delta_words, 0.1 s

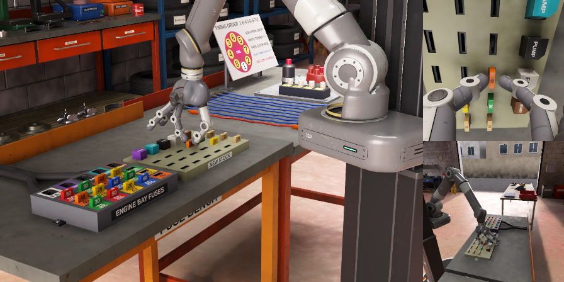R -71 534 1807, -5 100 3, -84 -6 54, 15, tips 0 -20 176, 30 124 157, 0 18 178, -30 124 157. Base. Camera 563, 0 29 96, 100 2 0

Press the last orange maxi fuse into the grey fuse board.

R left 1 tipaway 0 open 1t500500500i500499501m500500500r500500501 B500500500
